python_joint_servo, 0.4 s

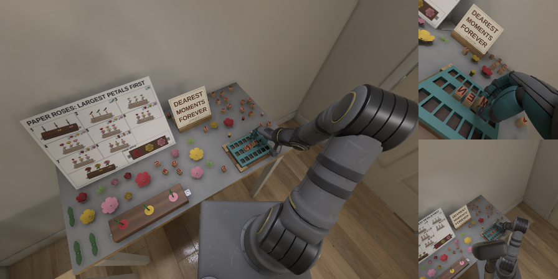R joints 34 35 10 125 -90 -36 43, 442 -29 54, 4 21 -98, 86 49 14, 15, tips 12 25 105, 20 53 105, 5 53 105. Torso joints 579. Base. Head 1 57. Camera 9 159 738, 54 1 -84, 1 -100 0
arm.servo_j([0.597, 0.603, 0.178, 2.177, -1.573, -0.622, 0.758])
arm.gripper.move(0.015)
arm.move_thumb(0.012, 0.025, 0.105)
arm.move_index(0.020, 0.053, 0.105)
arm.move_middle(0.005, 0.053, 0.105)
torso.move(0.579)
base.move(0.000, 0.000, 0.000)
head.move(0.014, 0.999)

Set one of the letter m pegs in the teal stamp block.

arm.servo_j([0.539, 0.556, 0.183, 2.205, -1.534, -0.490, 0.732])
arm.gripper.move(0.000)
arm.move_thumb(0.014, 0.038, 0.100)
arm.move_index(0.019, 0.047, 0.103)
arm.move_middle(0.005, 0.046, 0.102)
